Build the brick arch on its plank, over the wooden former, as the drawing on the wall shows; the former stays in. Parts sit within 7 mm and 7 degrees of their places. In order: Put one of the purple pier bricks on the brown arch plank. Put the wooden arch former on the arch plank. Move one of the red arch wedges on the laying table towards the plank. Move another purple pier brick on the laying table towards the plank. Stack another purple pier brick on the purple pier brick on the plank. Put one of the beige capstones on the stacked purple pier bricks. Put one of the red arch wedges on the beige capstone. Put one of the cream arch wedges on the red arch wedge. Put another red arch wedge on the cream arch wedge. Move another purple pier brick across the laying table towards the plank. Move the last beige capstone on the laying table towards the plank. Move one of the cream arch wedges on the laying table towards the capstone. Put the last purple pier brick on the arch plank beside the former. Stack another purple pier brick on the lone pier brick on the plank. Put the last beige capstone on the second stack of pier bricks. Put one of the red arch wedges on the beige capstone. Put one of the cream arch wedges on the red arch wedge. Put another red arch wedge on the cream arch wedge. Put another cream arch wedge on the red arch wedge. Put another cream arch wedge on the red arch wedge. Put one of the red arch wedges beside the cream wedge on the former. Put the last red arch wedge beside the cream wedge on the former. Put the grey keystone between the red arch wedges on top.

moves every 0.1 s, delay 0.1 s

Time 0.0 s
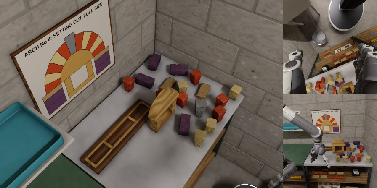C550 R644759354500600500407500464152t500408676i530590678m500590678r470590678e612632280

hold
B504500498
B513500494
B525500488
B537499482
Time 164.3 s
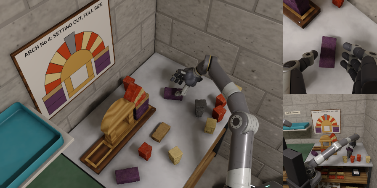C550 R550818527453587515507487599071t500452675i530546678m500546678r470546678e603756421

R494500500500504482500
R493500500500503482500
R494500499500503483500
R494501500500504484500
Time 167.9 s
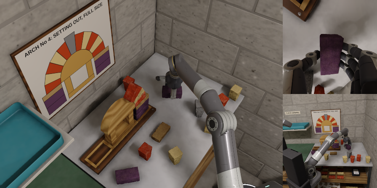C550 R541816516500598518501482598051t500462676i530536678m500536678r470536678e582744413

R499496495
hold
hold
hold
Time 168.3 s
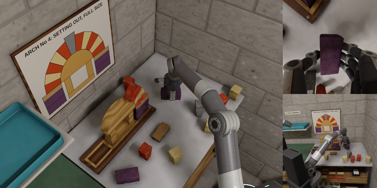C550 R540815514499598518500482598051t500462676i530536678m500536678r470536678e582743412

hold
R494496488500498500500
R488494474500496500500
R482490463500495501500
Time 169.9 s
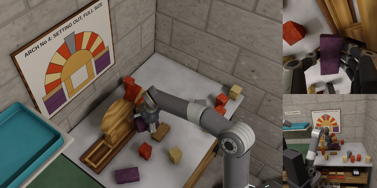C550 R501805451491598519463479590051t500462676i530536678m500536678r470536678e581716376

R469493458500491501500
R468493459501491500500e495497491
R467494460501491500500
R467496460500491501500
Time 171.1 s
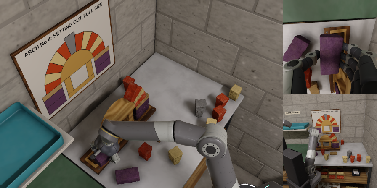C550 R447810416481597513427477564051t500462676i530536678m500536678r470536678e558725382

R472518525499492502500e479528528
R484517520499495502500
R494515513500497502500
R500508506
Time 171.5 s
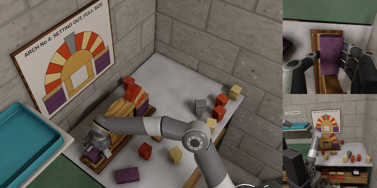C550 R441818422479597511423477559051t500462676i530536678m500536678r470536678e550734391

R502501502
hold
hold
hold
hold
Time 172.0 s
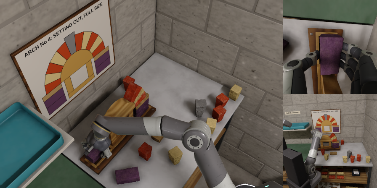C550 R441819423478597511423476559051t500462676i530536678m500536678r470536678e551734392

R501497500
R502497500
hold
R501497500
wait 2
R502504503
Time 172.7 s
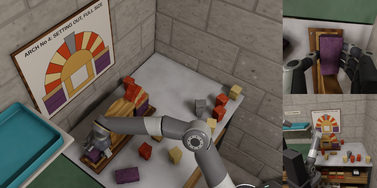C550 R441818423478597511423476559051t500462676i530536678m500536678r470536678e551734391

R503511506
R503511505
R502507501
R503502499
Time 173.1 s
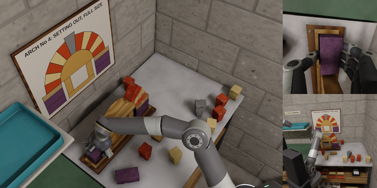C550 R442823425478597511423476559051t500462676i530536678m500536678r470536678e551735393

R505500500500500499500
R504499500499500498500
R501501500499500496500
R499503500499500495500
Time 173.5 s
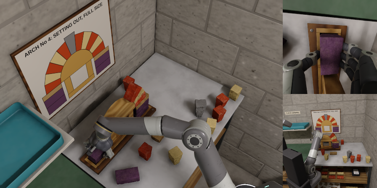C550 R443824425481598510422479559051t500462676i530536678m500536678r470536678e550736393

R498503499499500495500
R498502499499500496500
R498502499t500517496i500491498m500492498r500492498
R499500499500500499500t500506499i500497500m500497500r500497500
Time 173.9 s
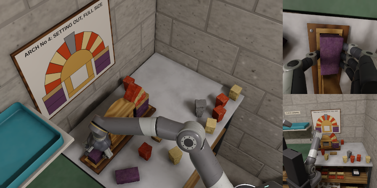C550 R442826425487599509421484560051t500462676i530536678m500536678r470536678e546739393

Rt500499500i500501500m500501500r500501500
Rt500498500i500502500m500502500r500502500
Rt500497500i500503500m500503500r500503500
Rt500496500i500504500m500504500r500504500
Rt500492500i500507500m500507500r500507500
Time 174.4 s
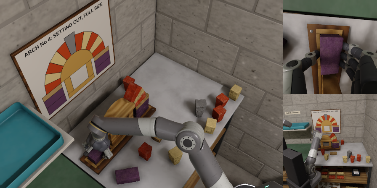C550 R442826425487599509421484560058t500458676i530540678m500540678r470540678e545739393

Rt500494500
hold
Ri500502500m500502500r500502500
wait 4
R500500500
hold
hold
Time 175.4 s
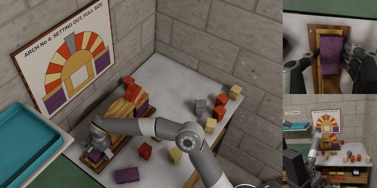C550 R442826425487599509421484560070t500453676i530545678m500545678r470545678e545739393

R499493499
R499484498
R499475496500501500500
R501471492499503500500
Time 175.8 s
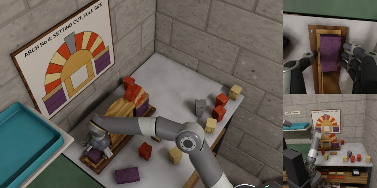C550 R442818424487599509422484561070t500453676i530545678m500545678r470545678e545737391

R509476483498509499500
R517484474497515498500
R524493469497517497500e516481486
R529499469497517497500
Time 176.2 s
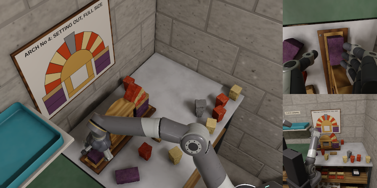C550 R449812414491599508435488575070t500453676i530545678m500546678r470546678e550730385

R533503473496517497500
R535505475496517498500
R536507479496517498500
R536508481496517497500
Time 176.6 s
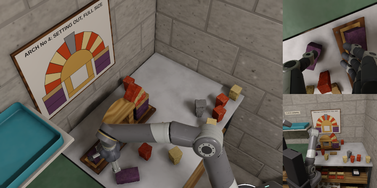C550 R464814402495600505456494590070t500452676i530545678m500546678r470546678e561721377

R534510483496516497500
R531511486497515497500
R525511490498512498500
R518511493498508498500
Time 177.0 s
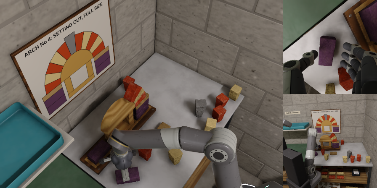C550 R478819396499600501478498597070t500452676i530545678m500546678r470546678e568716370

R509507496499504499500
hold
hold
R500500500499500499500
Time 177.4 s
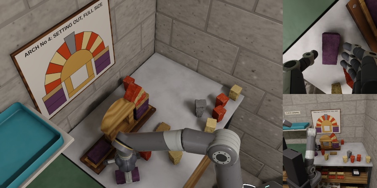C550 R480821395500600501481499598070t500452676i530545678m500546678r470546678e568715369

hold
R500500500500500500500
hold
R500501500
